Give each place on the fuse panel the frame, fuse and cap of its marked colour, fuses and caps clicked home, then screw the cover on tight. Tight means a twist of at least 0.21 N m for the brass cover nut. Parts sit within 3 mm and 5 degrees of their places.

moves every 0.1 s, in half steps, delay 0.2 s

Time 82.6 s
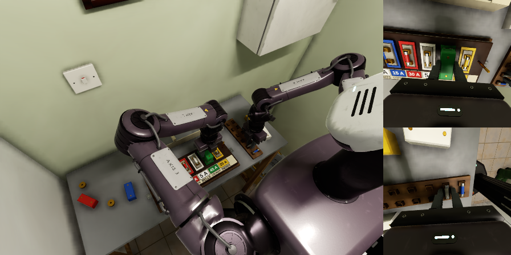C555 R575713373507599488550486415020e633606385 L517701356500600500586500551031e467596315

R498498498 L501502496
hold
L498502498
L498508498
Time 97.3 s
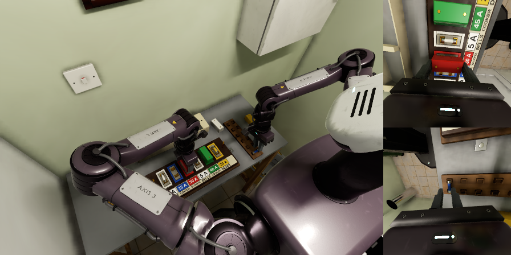C555 R580705365512597479451524584020e635601384 L494696342500600500551500414071e449596293

R500498498
hold
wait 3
R500510498 L499504496500502500500
R503522497 L499508496
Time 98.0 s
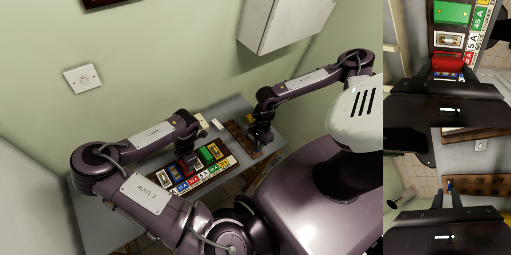C555 R580705365512597479451524584020e635601384 L494696342500600500551500414071e449596293

R503526497 L498510498
R500524498 L498508498
R500518498 L500508498
R500512498 L500508498
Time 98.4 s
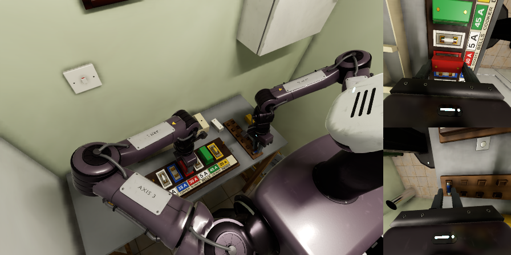C555 R580710364512597479451524584020e634604385 L494698342500600500550500413071e449598293

R500508498 L501508496
L501506496
L500504498
R500498498500500500480 L500504498
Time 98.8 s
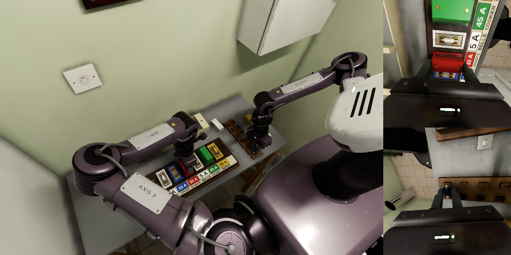C555 R580713365512597479451524584020e633605385 L494700342500600500550500413071e449599294

hold
L500502498
hold
L500502498
